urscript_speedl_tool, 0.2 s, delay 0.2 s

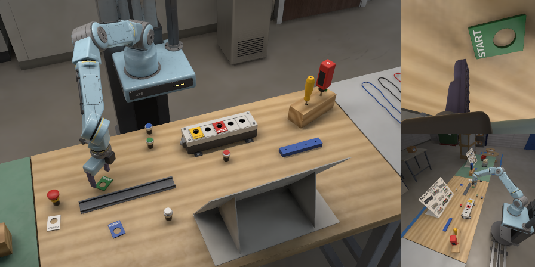R -344 1134 974, 0 100 1, -45 0 -89, 66. Base. Camera 1170, -1 70 71, 100 2 0

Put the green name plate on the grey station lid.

speedl(in_tool([0.010, 0.002, 0.018, 0.00, 0.00, -0.04]), a=5)
rq_move(22)
set_base([0.000, 0.000, 0.00])
